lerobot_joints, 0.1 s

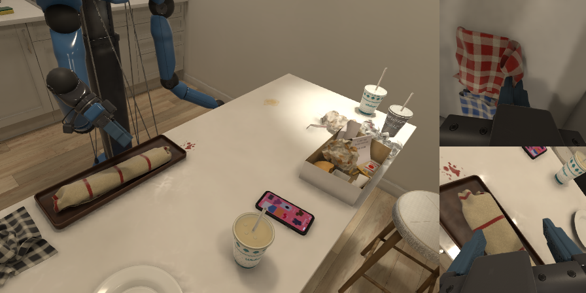R joints 26 27 122 40 -107 -69, 586 -314 1039, 70 34 -63, 71 -45 54, 94. L joints 52 -1 68 14 -58 -148, 327 455 494, 26 0 -97, -97 0 -26, 4. Torso joints 568. Base. Camera 1194 -635 1560, -49 61 -63, 73 68 9
{"right_j1.pos": 26.3, "right_j2.pos": 26.9, "right_j3.pos": 122.5, "right_j4.pos": 39.9, "right_j5.pos": -107.3, "right_j6.pos": -69.3, "right_grip.pos": 100, "left_j1.pos": 51.7, "left_j2.pos": -1.5, "left_j3.pos": 68.4, "left_j4.pos": 13.8, "left_j5.pos": -58.5, "left_j6.pos": -148.3, "left_grip.pos": 4, "t1.pos": 568.2, "forward.pos": 0.0, "left.pos": 0.0, "turn_left.pos": 0.0}

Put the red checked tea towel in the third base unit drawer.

{"right_j1.pos": 26.4, "right_j2.pos": 26.9, "right_j3.pos": 122.5, "right_j4.pos": 39.9, "right_j5.pos": -107.3, "right_j6.pos": -69.4, "right_grip.pos": 100, "left_j1.pos": 53.4, "left_j2.pos": -1.8, "left_j3.pos": 66.6, "left_j4.pos": 14.2, "left_j5.pos": -56.8, "left_j6.pos": -150.5, "left_grip.pos": 1, "t1.pos": 568.2, "forward.pos": -0.1, "left.pos": 0.0, "turn_left.pos": 0.0}
